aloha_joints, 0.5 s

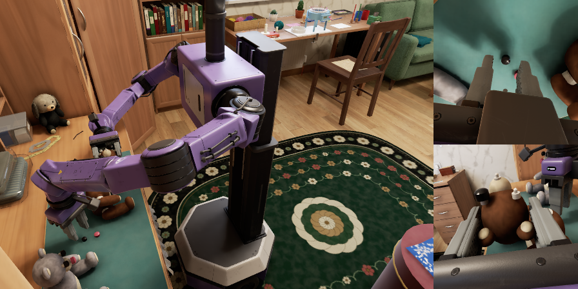R joints 40 45 117 107 136 42 -104, 440 32 153, 0 100 0, 100 0 1, 57. L joints 102 36 60 84 -54 -82 22, 566 198 56, 0 0 -100, -71 -71 0, 33. Torso joints 668. Base. Camera 398 822 757, -31 -73 -61, -92 40 0
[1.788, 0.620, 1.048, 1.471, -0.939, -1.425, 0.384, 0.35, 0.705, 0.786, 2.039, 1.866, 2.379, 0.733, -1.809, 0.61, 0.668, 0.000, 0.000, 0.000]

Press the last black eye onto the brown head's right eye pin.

[1.726, 0.604, 1.048, 1.445, -0.992, -1.371, 0.369, 0.35, 0.706, 0.786, 2.039, 1.868, 2.380, 0.732, -1.807, 0.51, 0.668, 0.000, 0.000, 0.000]
